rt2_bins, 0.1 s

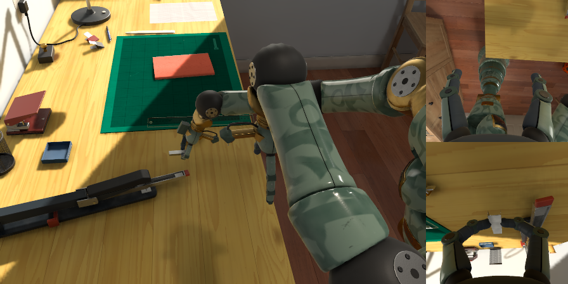R 480 -371 44, 42 1 -91, 0 100 1, 10, tips 0 -12 84, 0 9 84. L 357 -32 325, 0 0 -100, 0 -100 0, 83, tips 0 50 96, 0 -49 97. Camera 473 350 740, -8 -74 -67, -100 9 1

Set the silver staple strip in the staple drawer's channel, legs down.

0 131 132 129 127 132 132 255 128 128 128 128 128 128 128 128 128 128 128 128 0 128 128 128 128 128 128
